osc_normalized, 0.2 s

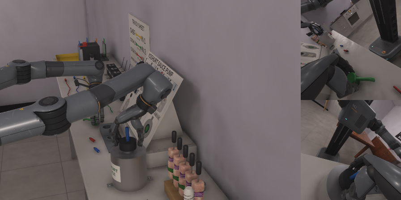R 606 -37 978, 0 1 -100, -91 42 1, 63, tips 17 7 124, 27 86 125, 6 87 125, -16 86 121. L 542 487 841, 0 0 -100, 8 100 0, 26, tips 18 -23 124, 25 -67 125, 6 -66 125, -14 -59 121. Camera 417 -1247 1600, 20 91 -36, 97 -23 -3

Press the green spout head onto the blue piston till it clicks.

[0.000, 0.001, 0.000, 0.000, 0.000, 0.000, -0.13, 0.000, 0.031, 0.000, -0.001, -0.030, 0.000, 0.000, -0.035, 0.000, 0.001, -0.032, 0.000, -0.001, 0.001, 0.000, 0.000, 0.000, 0.000, 0.75, 0.000, 0.000, 0.000, 0.000, 0.000, 0.000, 0.000, 0.000, 0.000, 0.000, 0.000, 0.000]
